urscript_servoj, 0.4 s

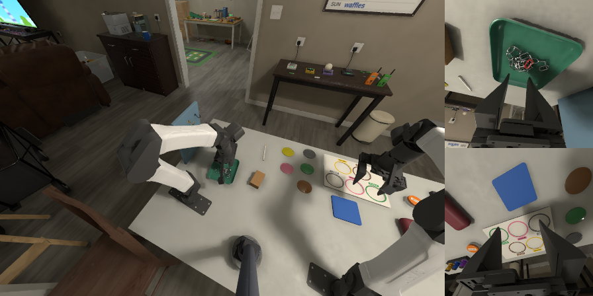R joints 0 25 73 82 91 3, 398 -297 127, 0 -1 -100, 5 100 -1, 75. L joints 20 -23 140 42 101 33, 263 233 46, 39 5 -92, -25 97 -5, 36. Camera -93 40 642, 56 33 -76, 51 -86 0
servoj([0.0061, 0.4311, 1.2740, 1.4321, 1.5821, 0.0563]) # right
rq_move(0) # right
servoj([0.3546, -0.3999, 2.4456, 0.7389, 1.7563, 0.5839]) # left
rq_move(133) # left

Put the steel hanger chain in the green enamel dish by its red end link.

servoj([0.3545, -0.4338, 2.2740, 0.9428, 1.7564, 0.5839]) # left
